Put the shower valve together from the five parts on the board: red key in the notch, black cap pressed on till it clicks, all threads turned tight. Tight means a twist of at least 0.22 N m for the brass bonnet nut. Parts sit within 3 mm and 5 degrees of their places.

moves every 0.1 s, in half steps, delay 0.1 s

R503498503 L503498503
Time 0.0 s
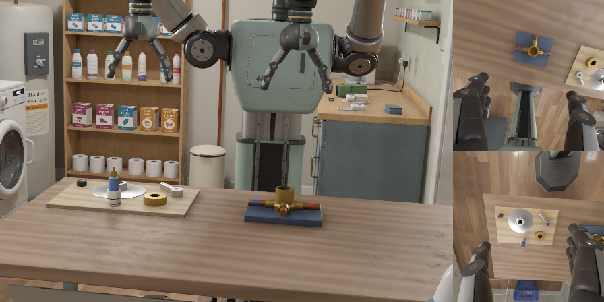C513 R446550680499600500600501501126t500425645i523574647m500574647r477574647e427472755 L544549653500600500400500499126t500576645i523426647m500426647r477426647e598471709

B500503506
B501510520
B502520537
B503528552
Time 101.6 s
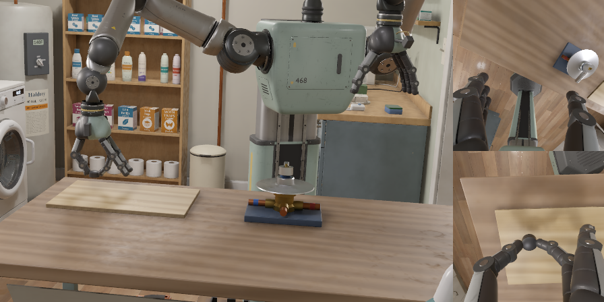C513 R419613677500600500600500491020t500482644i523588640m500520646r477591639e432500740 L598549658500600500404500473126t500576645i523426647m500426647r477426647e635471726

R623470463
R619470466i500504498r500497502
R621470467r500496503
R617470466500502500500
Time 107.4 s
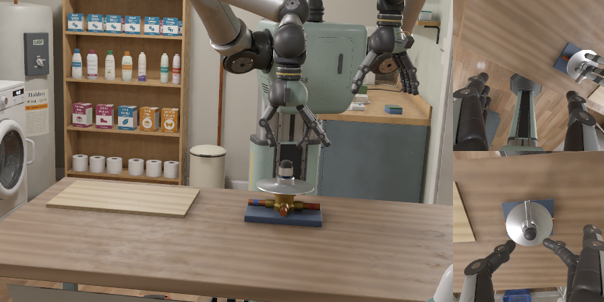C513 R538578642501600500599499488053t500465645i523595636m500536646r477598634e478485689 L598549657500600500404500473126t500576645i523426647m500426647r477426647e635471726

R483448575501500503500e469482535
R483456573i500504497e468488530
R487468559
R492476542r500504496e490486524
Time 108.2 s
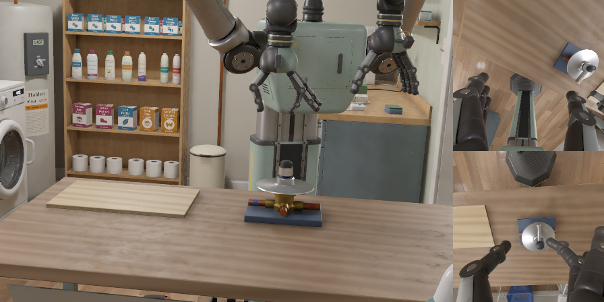C513 R533565660499600500599501488060t500461644i523602629m500538647r477597634e470479699 L598549657500600500404500473126t500576645i523426647m500426647r477426647e635471726

hold
hold
R503496503r500504496
hold
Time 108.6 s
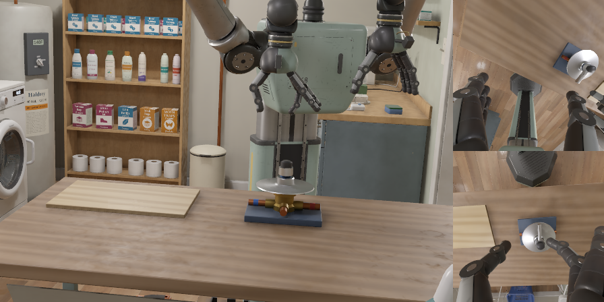C513 R533565660499600500599501488060t500461644i523602629m500538647r477600632e470479699 L597549657500600500404500473126t500576645i523426647m500426647r477426647e635471726

Rr500504497
Rr500502498
Rr500503497
hold
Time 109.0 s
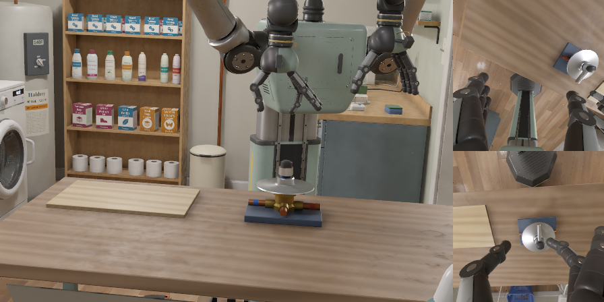C513 R533565660499600500599501488060t500461644i523602629m500538647r477601630e470479699 L598549657500600500404500473126t500576645i523426647m500426647r477426647e635471726

hold
hold
hold
hold
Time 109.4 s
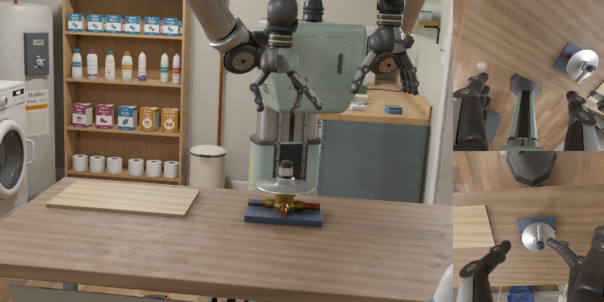C513 R533565660499600500599501488060t500461644i523602629m500538647r477602629e470479699 L598549657500600500404500473126t500576645i523426647m500426647r477426647e635471726

hold
hold
hold
hold
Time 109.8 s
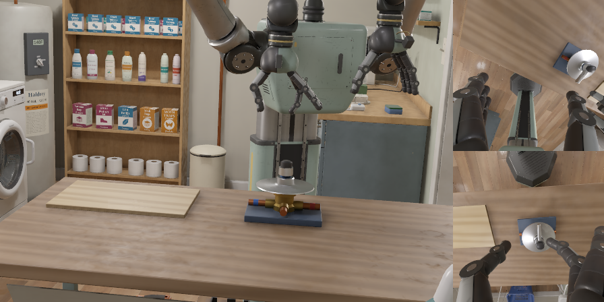C513 R533565660499600500599501488060t500461644i523602629m500538647r477603629e470479699 L598549657500600500404500473126t500576645i523426647m500426647r477426647e635471726

done
